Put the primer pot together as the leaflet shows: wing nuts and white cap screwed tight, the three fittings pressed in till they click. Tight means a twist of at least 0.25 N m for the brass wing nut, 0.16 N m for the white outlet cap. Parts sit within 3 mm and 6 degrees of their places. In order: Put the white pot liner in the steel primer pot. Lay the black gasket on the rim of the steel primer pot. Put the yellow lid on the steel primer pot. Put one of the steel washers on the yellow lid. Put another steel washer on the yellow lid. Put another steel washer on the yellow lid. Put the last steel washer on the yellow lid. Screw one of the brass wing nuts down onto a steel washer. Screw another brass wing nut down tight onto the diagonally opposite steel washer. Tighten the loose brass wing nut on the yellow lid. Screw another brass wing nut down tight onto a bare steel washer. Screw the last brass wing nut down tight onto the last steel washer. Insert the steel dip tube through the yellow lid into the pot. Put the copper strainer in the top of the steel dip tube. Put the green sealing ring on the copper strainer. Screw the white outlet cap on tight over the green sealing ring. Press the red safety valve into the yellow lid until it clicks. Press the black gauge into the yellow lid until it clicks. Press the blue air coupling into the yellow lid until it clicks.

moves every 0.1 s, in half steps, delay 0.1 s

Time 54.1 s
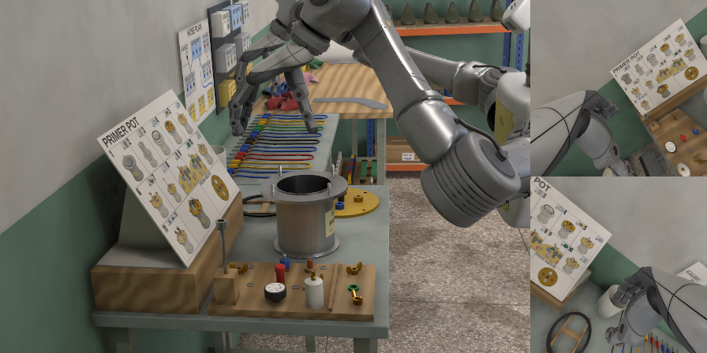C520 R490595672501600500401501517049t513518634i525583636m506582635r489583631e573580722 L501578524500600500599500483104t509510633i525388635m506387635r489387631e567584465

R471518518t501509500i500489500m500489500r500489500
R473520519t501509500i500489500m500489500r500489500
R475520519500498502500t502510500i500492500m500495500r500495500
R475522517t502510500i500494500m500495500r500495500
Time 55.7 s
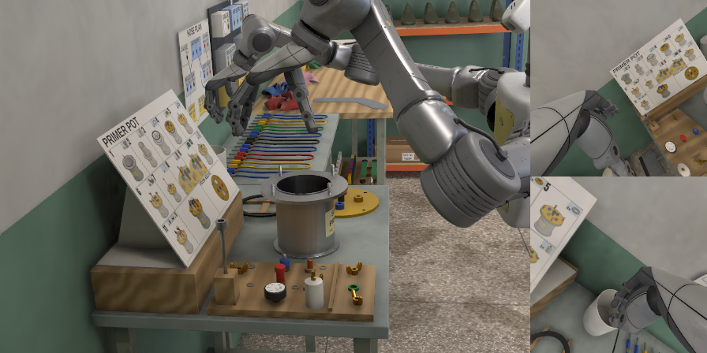C520 R465615685500600500401501516010t516538635i525563635m506564635r489564631e566590716 L501578524500600500599500483104t509510633i525388635m506387635r489387631e567584465

R475524515
R475524515
R475524515
R475524515
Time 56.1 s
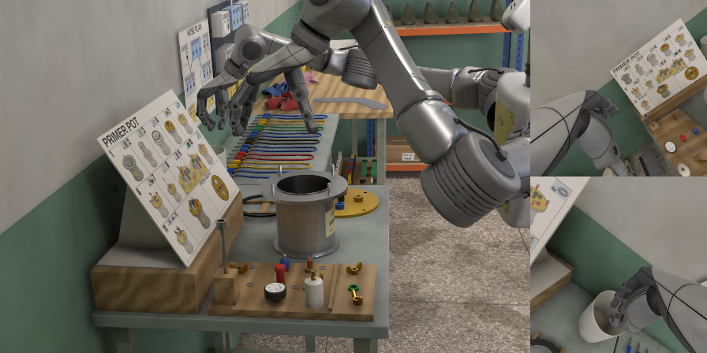C520 R459620688501600500401501516010t516537635i525563635m506564635r489564631e563592713 L501578524500600500599500483104t509510633i525388635m506387635r489387631e567584465

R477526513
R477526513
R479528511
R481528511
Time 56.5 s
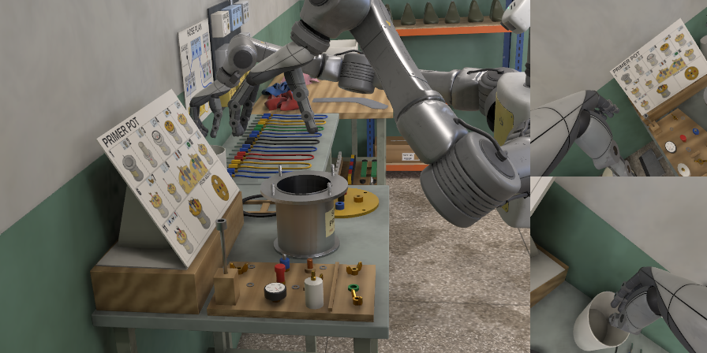C520 R453626691501600500401501516010t516537635i525563635m506564635r489564631e561595709 L501578524500600500599500483104t509510633i525388635m506387635r489387631e567584465

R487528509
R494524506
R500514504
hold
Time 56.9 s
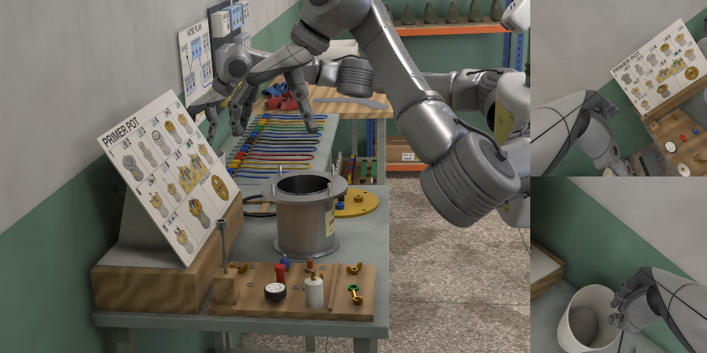C520 R450632692500600500401500516010t516537635i525563635m506564635r489564631e559597706 L501578524500600500599500483104t509510633i525388635m506387635r489387631e567584465

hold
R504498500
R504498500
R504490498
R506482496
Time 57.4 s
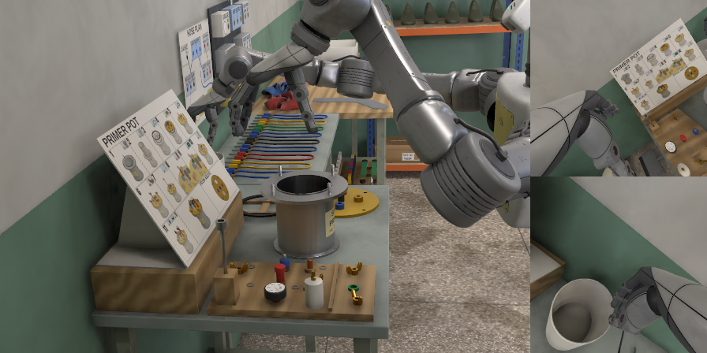C520 R450633692500600500401500516010t516537635i525563635m506564635r489564631e559598707 L501578524500600500599500483104t509510633i525388635m506387635r489387631e567584465

R509480490
R511484485
R511486477
R510488470
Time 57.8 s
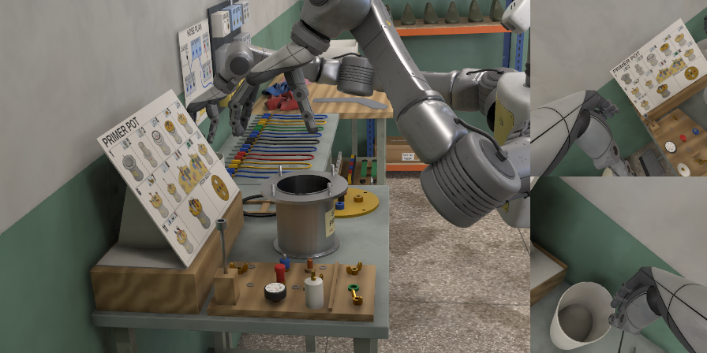C520 R451629690500600500401500516010t516537635i525563635m506564635r489564631e559596707 L501578524500600500599500483104t509510633i525388635m506387635r489387631e567584465

R506490466e491504483
R504494464
R502500468
R497504474
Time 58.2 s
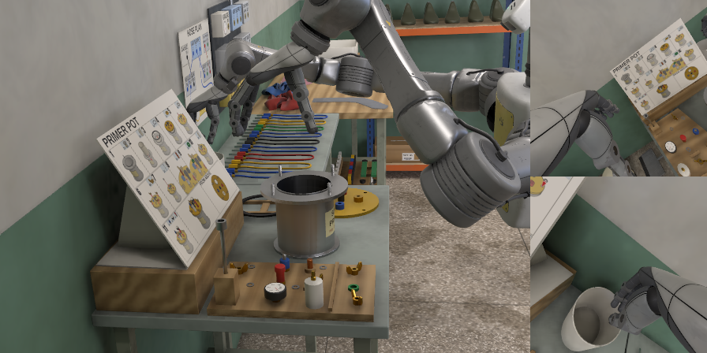C520 R452628682500600500401500516010t516537635i525563635m506564635r489564631e558596706 L501578524500600500599500483104t509510633i525388635m506387635r489387631e567584465

R495510478
R495514482
R497516490
R498516494
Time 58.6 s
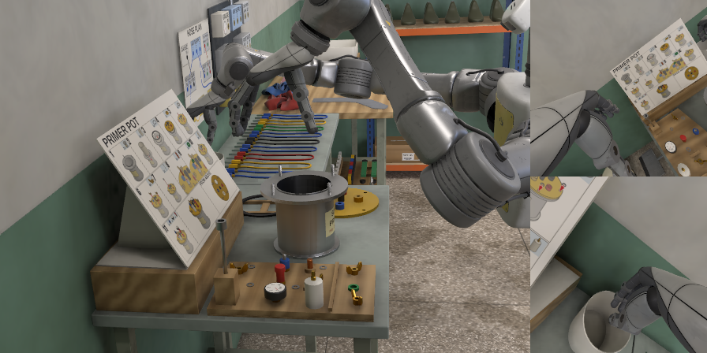C520 R451630678500600500401500516010t516537635i525563635m506564635r489564631e557597703 L501578524500600500599500483104t509510633i525388635m506387635r489387631e567584465

hold
hold
R504498502
hold
hold
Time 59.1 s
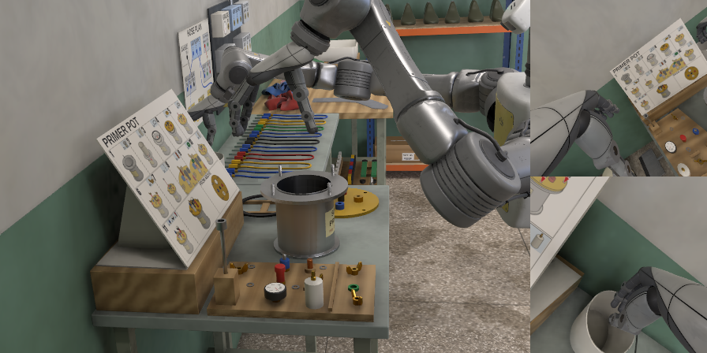C520 R450632677500600500401500516010t516537635i525563635m506564635r489564631e556598702 L501578524500600500599500483104t509510633i525388635m506387635r489387631e567584465

hold
R504498502
R506496504
hold
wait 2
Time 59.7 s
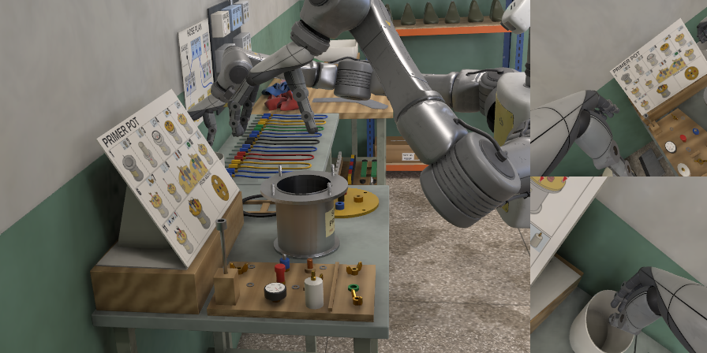C520 R450632678500600500401500516010t516537635i525563635m506564635r489564631e556598702 L501578524500600500599500483104t509510633i525388635m506387635r489387631e567584465

R504510500
R502524500
R502540500
R502552500
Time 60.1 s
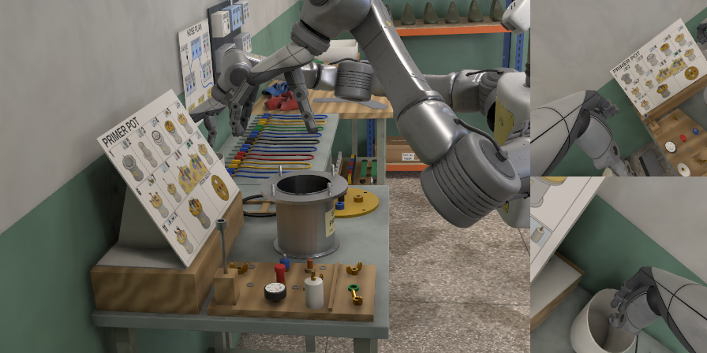C520 R450635677500600500401500516010t516537635i525563635m506564635r489564631e557599703 L501578524500600500599500483104t509510633i525388635m506387635r489387631e567584465

R504558500
R504556500
R504552502
R502544502
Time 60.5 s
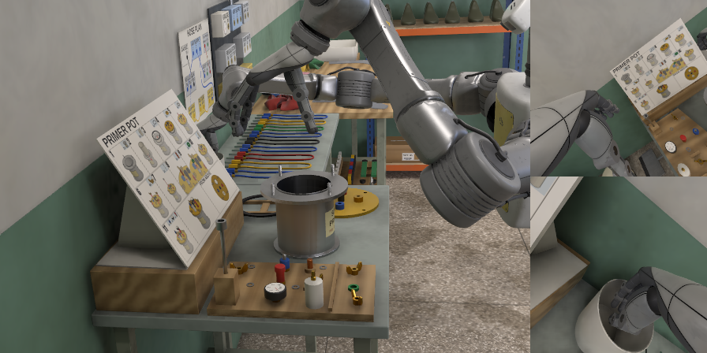C520 R450647677500600500401500516010t516537635i525563635m506564635r489564631e557605704 L501578524500600500599500483104t509510633i525388635m506387635r489387631e567584465

R502530500
R504518500t500499500i500502500m500501500r500501500
R504508500t499495500i500505500m500505500r500505500
Rt499492499i500508500m500508500r500508500
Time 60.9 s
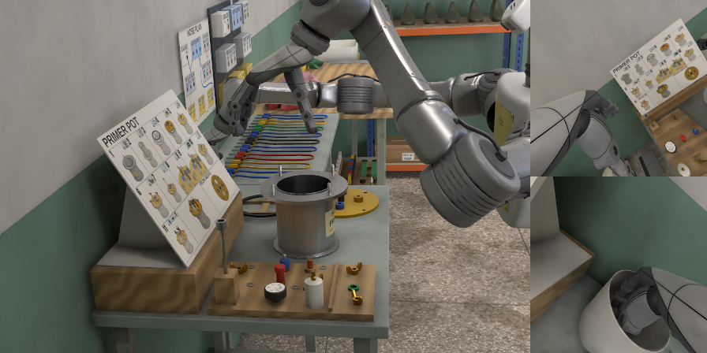C520 R450654677500600500401500516010t516537635i525564635m506564635r489564631e557609704 L501578524500600500599500483104t509510633i525388635m506387635r489387631e567584465

Rt498490499i500510500m500510500r500510500
Rt498489499i500511500m500511500r500511500
Rt498486500i500511500m500511500r500511500
Rt497481500i500509500m500514500r500513500
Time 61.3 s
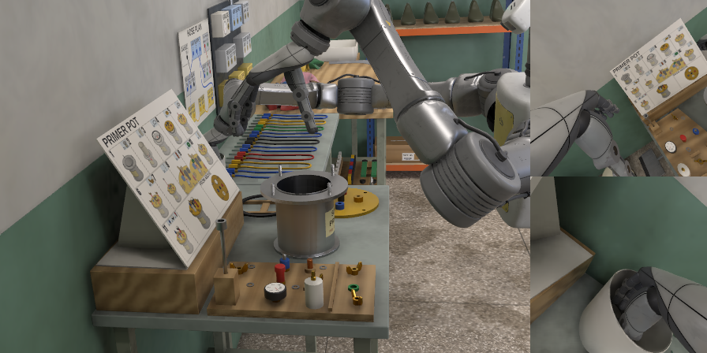C520 R450655677500600500401500516023t516533633i525575635m507570634r489571631e557609704 L501578524500600500599500483104t509510633i525388635m506387635r489387631e567584465

Rt496477500m500517501r499515500
Rt496475499m499520501r499517500
Rt495472499m499523502r499519500
Rt495470498m499525501r498521500
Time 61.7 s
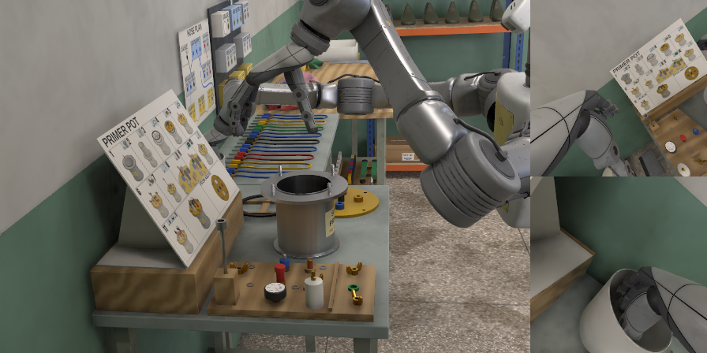C520 R450655677500600500401500516028t516532634i525583635m507570633r490572631e557609704 L501578524500600500599500483104t509510633i525388635m506387635r489387631e567584465

Rt495468498m498528501r498523499
Rt495469497m498529500r498524499
Rt496481499i500499500m499514501r499513500
R502500502t498498499i499492499m499505500r499508500
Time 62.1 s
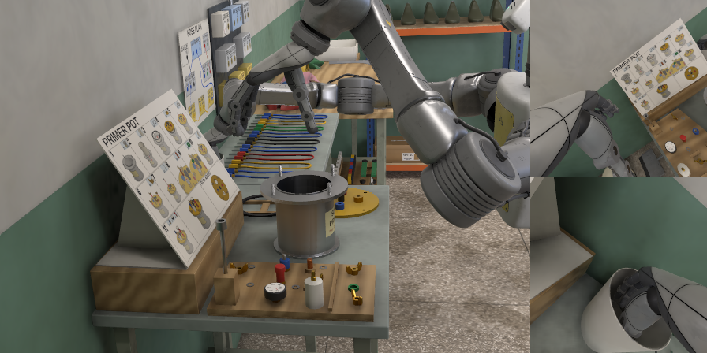C520 R450654677500600500401500516037t515527634i525584635m507576635r490577631e557609704 L501578524500600500599500483104t509510633i525388635m506387635r489387631e567584465

Rt499511496i499485497m499499498r499506500
Rt500516493i499483496m499498498
Rt499512495i499484497m499485498r499495500
Rt499509495i499486497m499483498r499491500
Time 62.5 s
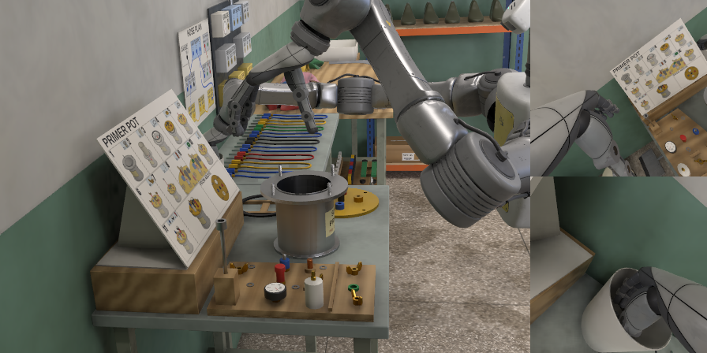C520 R450654677500600500401500516011t518544629i524570633m507573633r489578631e557609703 L501578524500600500599500483104t509510633i525388635m506387635r489387631e567584465

Rt498507497i499489498m500483498r499488500
Rt499509497i499490498r500491500
Rt499510496i499489497
Rt497483507i502509504m500508504r500499500
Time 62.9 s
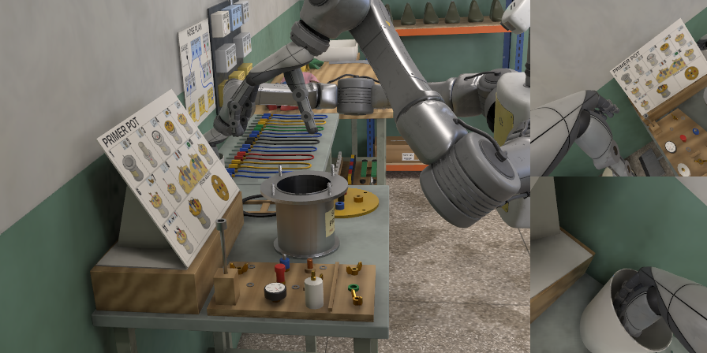C520 R450655677500600500401500516000t519549627i523560632m506555631r488566631e557609704 L501578524500600500599500483104t509510633i525388635m506387635r489387631e567584465

Rt497487507i502506503r500499500
Rt498493504i501504501m500506502
Rt500504499i500498499m500501500r501500500
Rt499499499i500504500m500506500r500506500
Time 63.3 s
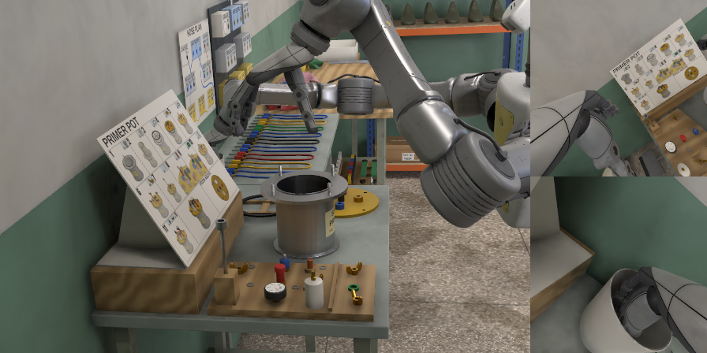C520 R450655677500600500401500516010t516537634i525565635m506563635r488565631e557609704 L501578524500600500599500483104t509510633i525388635m506387635r489387631e567584465

Rt497484501i500514501m500515501r500514500
Rt496477501i500519501m500515500r500518500
Rt497481501m500515501r500514500
Rt497481500m500513501r500508500
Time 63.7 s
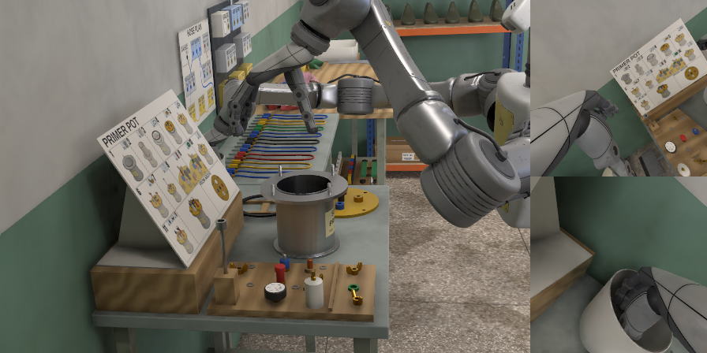C520 R450655677500600500401500516024t516534633i525576635m506570634r489572631e557609704 L501578524500600500599500483104t509510633i525388635m506387635r489387631e567584465

Rt496477500m500516501r499510500
Rt496475500i500501500m500518501r499512500
Rt496472499m499520501r499514500
Rt495470498i501502500m499523501r499516500
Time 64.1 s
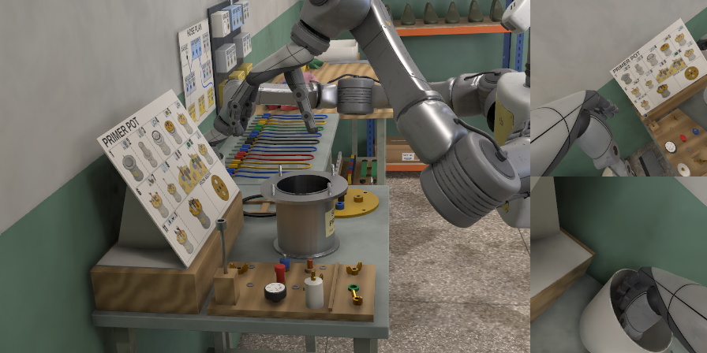C520 R450655677500600500401500516029t515531634i524583635m507570634r489572631e557609704 L501578524500600500599500483104t509510633i525388635m506387635r489387631e567584465

Rt495469497m499525501r498518500
Rt495470497m499528500r498520500
Rt496477499i500498500m499518501r499517500
Rt498497499i499490499m499507500r499511501
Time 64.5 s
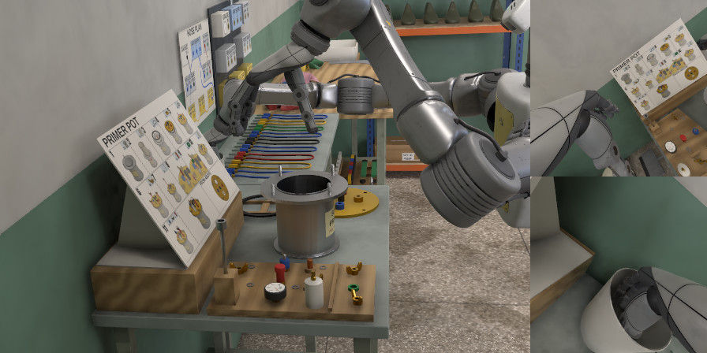C520 R450654677500600500401500516037t515526634i525584635m507574634r489576631e557609704 L501578524500600500599500483104t509510633i525388635m506387635r489387631e567584465

Rt499512496i498483497m499501499r499508500
Rt500517494i498483496m499499499
Rt499512495i499492498m500502500
Rt497498500i500503501m500505501
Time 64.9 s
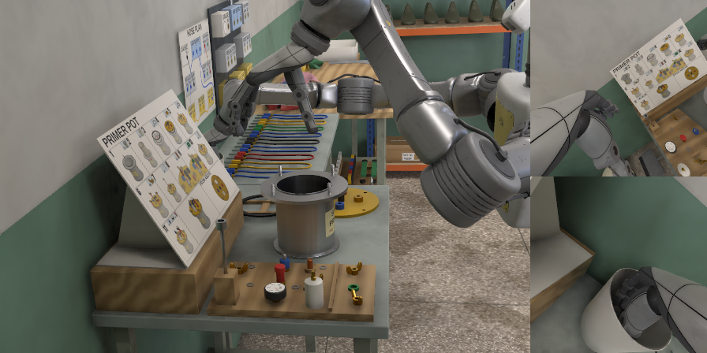C520 R450654677500600500401500516009t518544629i523567632m506573633r489577631e557609703 L501578524500600500599500483104t509510633i525388635m506387635r489387631e567584465

Rt496487503i501509502m500506501
Rt495478505i501512502m500507501
Rt495478505i501509502
R504496502t496478503i501507501m500508501
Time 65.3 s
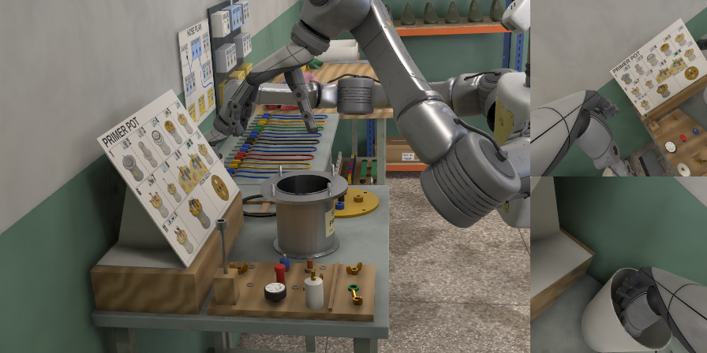C520 R450654677500600500401500516017t517542631i524576634m506574634r489578631e557609703 L501578524500600500599500483104t509510633i525388635m506387635r489387631e567584465

R504482502
R504466500t497482501
R510454499i500501500
R518452497t497481502
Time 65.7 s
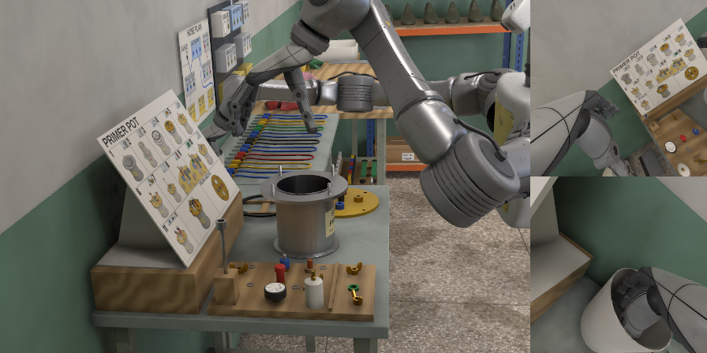C520 R451650677500600500401500516023t517538632i525581635m507573634r490576631e557608704 L501578524500600500599500483104t509510633i525388635m506387635r489387631e567584465

R526454493i500501500m500510501
R537456490
R551450487
R565442481
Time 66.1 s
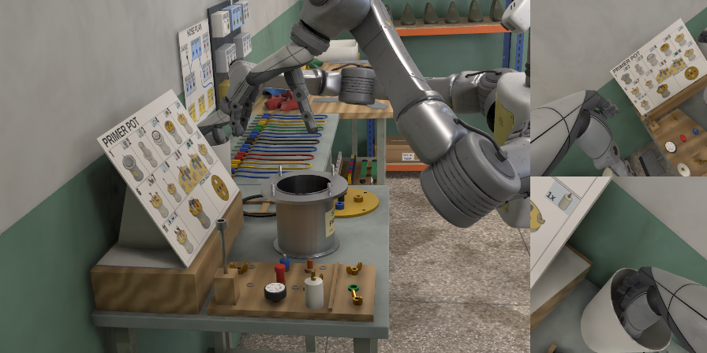C520 R457641675500600500401500516026t516535634i525582635m507574634r490576631e560603708 L501578524500600500599500483104t509510633i525388635m506387635r489387631e567584465

R573438478
R576438474t497484500
R570444472498500496500
R562448469e506482506
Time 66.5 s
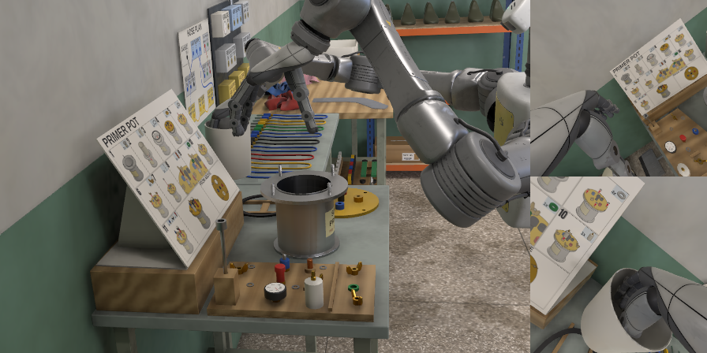C520 R472629670499600500401499516026t516536633i525582635m507573634r490576631e566597716 L501578524500600500599500483104t509510633i525388635m506387635r489387631e567584465

R556450467
R552452461t497482501
R550452457
R549450451
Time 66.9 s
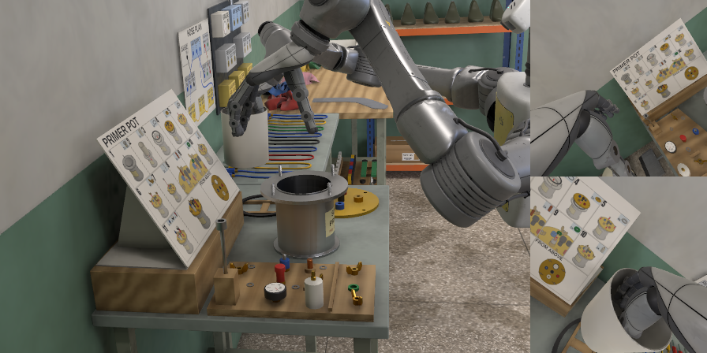C520 R483619662500600500401500516025t516536633i525582635m507573634r490576631e568592718 L501578524500600500599500483104t509510633i525388635m506387635r489387631e567584465

R545450446498498496500i500501501
R541452442
R539452436
R538456432500500498500
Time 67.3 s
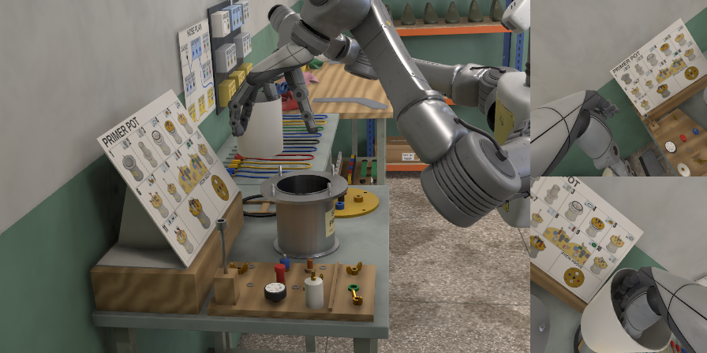C520 R492609651502600499401502516026t516536633i525583636m507573634r490576631e566586715 L501578524500600500599500483104t509510633i525388635m506387635r489387631e567584465

R538462432
R538468434500500498500
R535474440
R535482442
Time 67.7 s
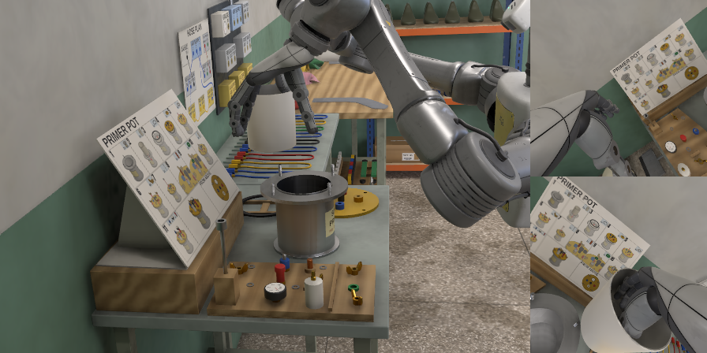C520 R500602636503600499401503516026t516536633i525583636m507573634r490576631e562579707 L501578524500600500599500483104t509510633i525388635m506387635r489387631e567584465

R535490442e488472463
R533494444e490472465
R533500444e488482465
R535506444e490478465
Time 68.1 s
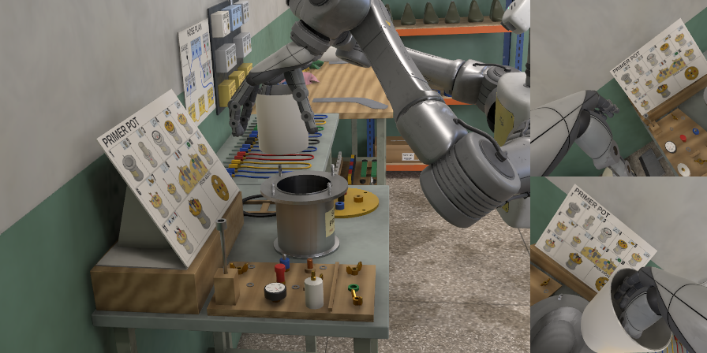C520 R507600623503600499401503516027t516536633i525583636m507573634r490576631e559574700 L501578524500600500599500483104t509510633i525388635m506387635r489387631e567584465

R535512442e492474464
R533516444e488486461
R531522452e484504465
R522522465e485508473
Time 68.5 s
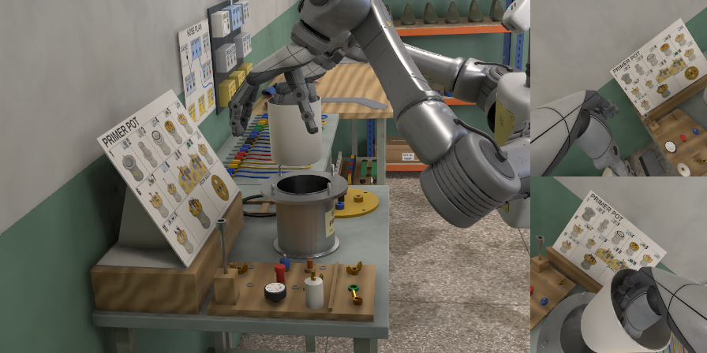C520 R514604611503600499401503516027t516536633i525583636m507573634r490576631e557569692 L501578524500600500599500483104t509510633i525388635m506387635r489387631e567584465

R515524479498500498500e489512483
R511520489
R506510496
hold
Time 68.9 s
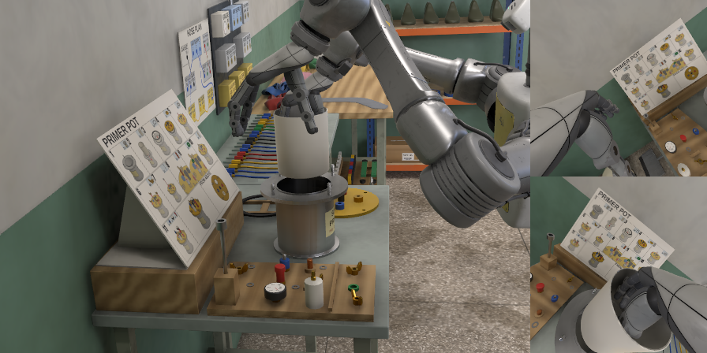C520 R516609606504600499401504516027t516536633i525583636m507573634r490576631e555571688 L501578524500600500599500483104t509510633i525388635m506387635r489387631e567584465

hold
R504504502
R502510502500500502500
R502514502
R502516502
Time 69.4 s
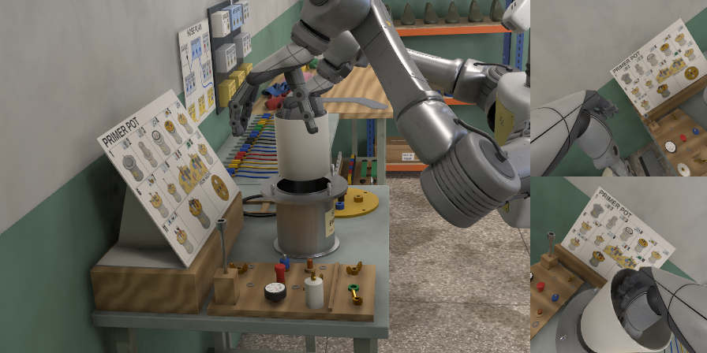C520 R516610606503600499401503516027t516536633i525583636m507573634r490576631e555572688 L501578524500600500599500483104t509510633i525388635m506387635r489387631e567584465

R502516502
R504516502
R504520502502500502500
R502526502
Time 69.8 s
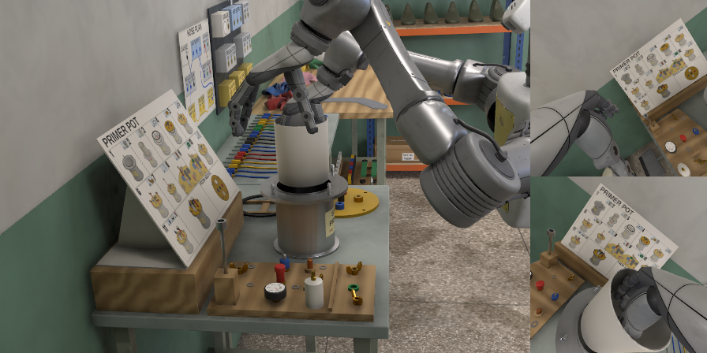C520 R516614606503600499401503516027t516536633i525583636m507573634r490576631e554574688 L501578524500600500599500483104t509510633i525388635m506387635r489387631e567584465

R502532502500500500500
R502540502
R502560502
R502576502
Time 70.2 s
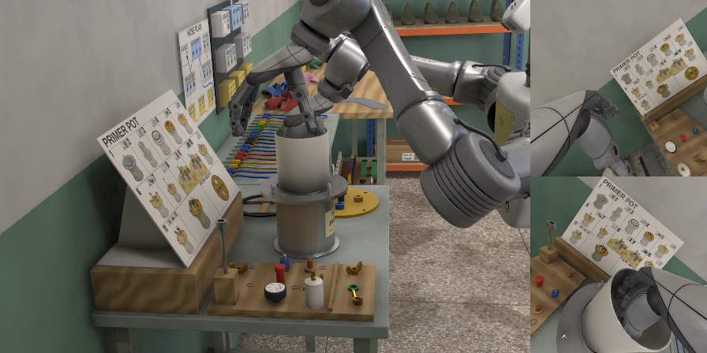C520 R516621606503600499401503516027t516536633i525583636m507573634r490576631e553577689 L501578524500600500599500483104t509510633i525388635m506387635r489387631e567584465

R504584502
R504584502
R504580502
R502570500
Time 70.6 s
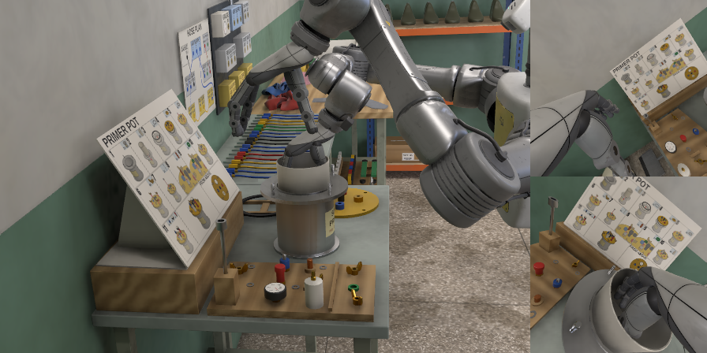C520 R516639606503600499401503516027t516536633i525583636m507573634r490576631e552587689 L501578524500600500599500483104t509510633i525388635m506387635r489387631e567584465

R502550500
R502530502e498530502
R502518502500500502500e498522500
R502512502
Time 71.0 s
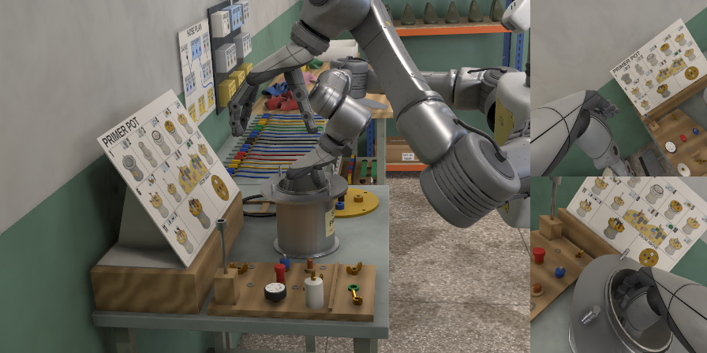C520 R516651606503600499401503516027t516536633i525583636m507573634r490576631e551594689 L501578524500600500599500483104t509510633i525388635m506387635r489387631e567584465

R500504502502500504500
R498498504502500504500
R498496504500500504500
hold
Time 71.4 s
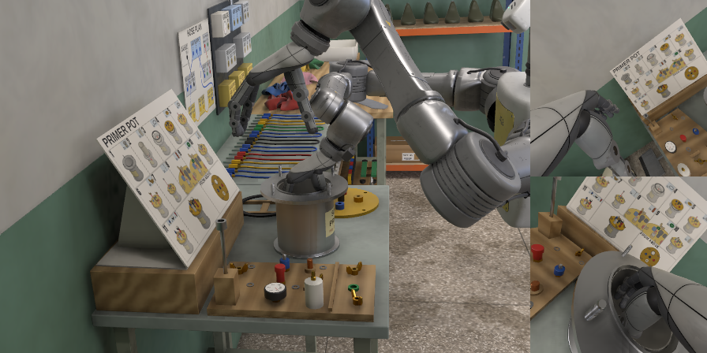C520 R515653606501600500401501516027t516535633i525583636m507573634r490576631e551595689 L501578524500600500599500483104t509510633i525388635m506387635r489387631e567584465

hold
Rt498488500i500485499m500494501r499493501
Rt499499499i499480498m500486500r499488501
Rt500513495i498476495m499484498r499489500
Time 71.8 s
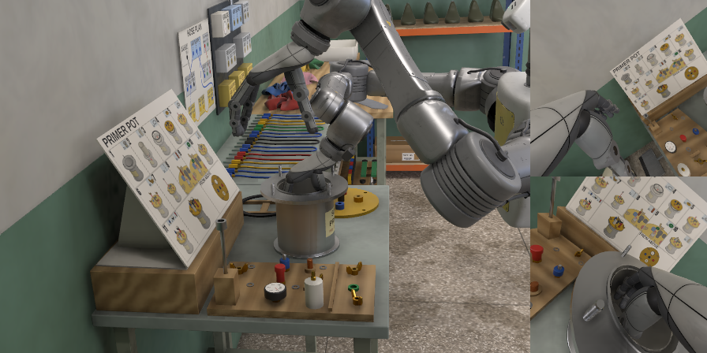C520 R515653607500600500401500516026t516533633i525580636m507571634r490574631e551595690 L501578524500600500599500483104t509510633i525388635m506387635r489387631e567584465

Rt502528490i498479493m499486496
R504498500t502525490i498484494
Rt500515494i499490497
Rt497485506i501508504m501509504
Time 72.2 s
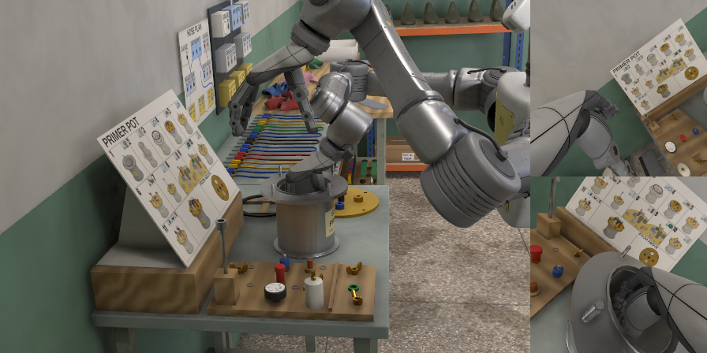C520 R515653607500600500401500516000t519547628i524557631m506554632r489563631e551595689 L501578524500600500599500483104t509510633i525388635m506387635r489387631e567584465

Rt498489506i501506504
Rt498492505i501505503
R502494502t500508498i500496499m500499499
R502480502t500502500i500499500m500501500
